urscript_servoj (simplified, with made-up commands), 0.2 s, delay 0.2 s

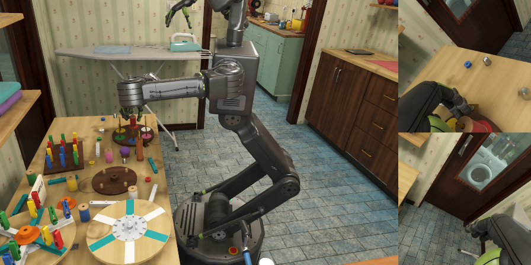R joints 45 111 3 114 114 -91 24, 287 -401 1206, 0 0 -100, 100 0 0, 96, tips 15 -12 123, 21 106 124, 4 106 125, -13 107 122, -28 104 102. L joints 85 18 -102 111 42 -77 92, 448 -25 842, 1 -1 -100, -98 18 -1, 40, tips 14 -20 124, 24 -74 125, 6 -75 126, -10 -41 59, -22 -41 53. Torso joints 370. Base. Camera 99 1139 1437, 3 -87 -49, -100 -6 5
right: servoj([0.7903, 1.9446, 0.0501, 1.9960, 1.9910, -1.5949, 0.4125])
right: rq_move(0)
right: set_thumb([0.015, -0.012, 0.123])
right: set_index([0.021, 0.106, 0.124])
right: set_middle([0.004, 0.106, 0.125])
right: set_ring([-0.013, 0.107, 0.122])
right: set_little([-0.028, 0.104, 0.102])
left: servoj([1.4847, 0.3176, -1.7885, 1.9315, 0.7359, -1.3386, 1.6121])
left: rq_move(149)
left: set_thumb([0.014, -0.020, 0.124])
left: set_index([0.024, -0.074, 0.125])
left: set_middle([0.006, -0.075, 0.126])
left: set_ring([-0.010, -0.041, 0.059])
left: set_little([-0.022, -0.041, 0.053])
set_torso([0.370])
set_base([0.000, 0.000, 0.0000])

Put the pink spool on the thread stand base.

left: servoj([1.4975, 0.3236, -1.7754, 1.9424, 0.7536, -1.3487, 1.6047])
left: rq_move(144)
left: set_thumb([0.015, -0.019, 0.124])
left: set_index([0.024, -0.075, 0.125])
left: set_middle([0.006, -0.076, 0.125])
left: set_ring([-0.010, -0.041, 0.063])
left: set_little([-0.022, -0.041, 0.057])
set_base([0.000, 0.000, 0.0002])
